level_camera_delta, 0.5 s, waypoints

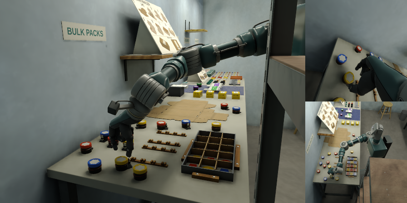R -104 304 643, -2 100 2, -73 -2 68, 30, tips 15 16 125, 15 78 126, 6 44 74, -10 40 66, -21 39 60. Base. Camera 367, -1 23 97, 100 3 0

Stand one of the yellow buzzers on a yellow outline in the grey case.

R497526497499500500500t500500500i500500500m500500501r500500500l500500501 B500500500
